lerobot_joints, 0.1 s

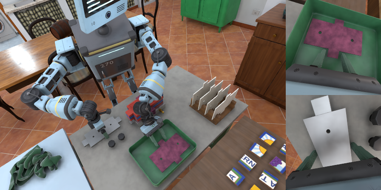R joints 110 49 -93 107 81 -82 -45, 489 -234 13, 2 0 -100, 97 25 2, 110. L joints 117 1 -111 57 64 -63 -95, 710 41 22, 55 15 -82, 27 -96 1, 49. Torso joints 391. Base. Camera 1068 -92 810, -66 17 -73, 39 91 -14
{"right_j1.pos": 109.6, "right_j2.pos": 48.6, "right_j3.pos": -93.3, "right_j4.pos": 107.5, "right_j5.pos": 81.0, "right_j6.pos": -82.0, "right_j7.pos": -44.6, "right_grip.pos": 100, "left_j1.pos": 116.9, "left_j2.pos": 1.2, "left_j3.pos": -111.5, "left_j4.pos": 57.0, "left_j5.pos": 64.2, "left_j6.pos": -63.0, "left_j7.pos": -95.4, "left_grip.pos": 45, "t1.pos": 391.5, "forward.pos": 0.0, "left.pos": 0.0, "turn_left.pos": 0.0}

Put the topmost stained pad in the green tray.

{"right_j1.pos": 109.6, "right_j2.pos": 48.6, "right_j3.pos": -93.3, "right_j4.pos": 107.5, "right_j5.pos": 81.0, "right_j6.pos": -82.0, "right_j7.pos": -44.6, "right_grip.pos": 100, "left_j1.pos": 117.0, "left_j2.pos": 1.3, "left_j3.pos": -111.3, "left_j4.pos": 57.0, "left_j5.pos": 64.4, "left_j6.pos": -63.1, "left_j7.pos": -95.6, "left_grip.pos": 49, "t1.pos": 391.5, "forward.pos": -0.1, "left.pos": 0.0, "turn_left.pos": 0.0}
